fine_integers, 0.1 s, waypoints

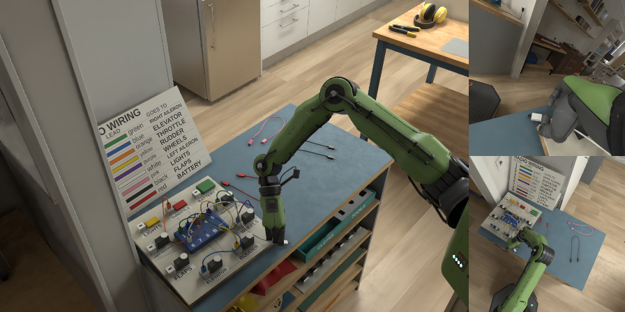R 409 -355 908, -6 15 -99, 29 95 12, 8, tips 18 31 107, 18 64 108, 7 44 74, -10 40 66. Base. Camera 708 399 1941, -17 -73 -66, -96 26 -4
40948,-35455,90828,-4443,-30201,-2072,800,1757,3080,10693,1784,6371,10812,666,4388,7361,-986,4041,6564,0,0,0

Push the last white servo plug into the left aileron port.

39652,-35359,88552,-3098,-30582,-1591,886,1750,3059,10610,1802,6294,10736,665,4394,7351,-987,4045,6540,-1,0,1
